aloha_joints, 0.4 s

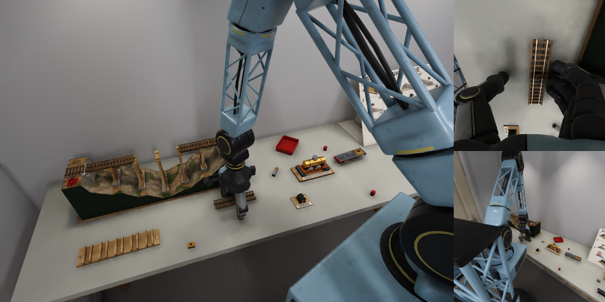R joints -10 40 -1 129 3 10 26, 537 75 23, 1 0 -100, 94 -34 1, 81, tips 0 -54 176, 30 52 178, 0 51 178, -30 51 178. Torso joints 608. Camera 81 401 731, 64 -42 -65, -57 -82 -4
[-0.171, 0.693, -0.016, 2.260, 0.056, 0.181, 0.446, 0.53, 0.000, -0.054, 0.176, 0.030, 0.052, 0.178, 0.000, 0.051, 0.178, -0.030, 0.051, 0.178, 0.608]

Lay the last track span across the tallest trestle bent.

[-0.165, 0.697, -0.011, 2.257, 0.057, 0.189, 0.443, 0.45, 0.000, -0.049, 0.176, 0.030, 0.045, 0.178, 0.000, 0.043, 0.178, -0.030, 0.044, 0.178, 0.608]
